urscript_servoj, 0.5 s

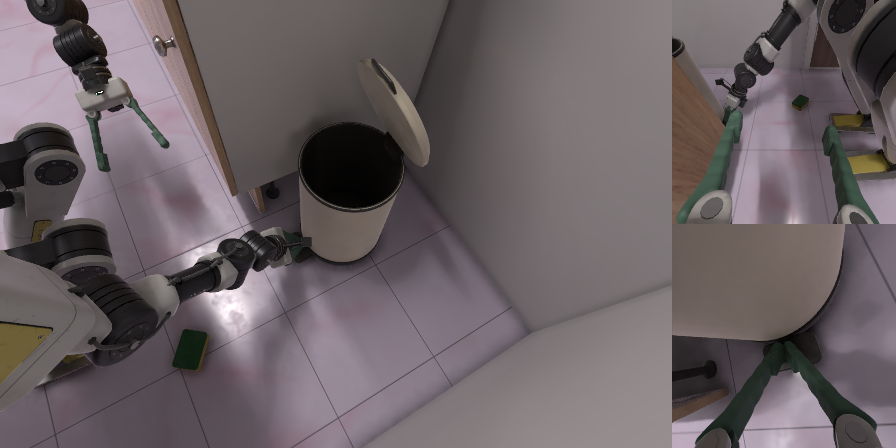R joints 55 -3 -22 46 0 -20 -145, 630 -108 33, 51 21 -83, -13 -94 -31, 0. L joints 69 64 -83 118 -16 8 -169, 355 136 339, 0 -87 -50, -99 8 -14, 124. Torso joints 9. Camera 457 -510 1057, 27 36 -90, 87 -49 7
servoj([0.9569, -0.0471, -0.3882, 0.7971, -0.0038, -0.3489, -2.5308]) # right
rq_move(255) # right
servoj([1.2067, 1.1083, -1.4526, 2.0632, -0.2848, 0.1395, -2.9415]) # left
rq_move(0) # left
set_torso([0.009])

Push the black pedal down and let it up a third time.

servoj([0.8743, -0.0102, -0.4021, 1.0217, 0.0026, -0.4782, -2.5187]) # right
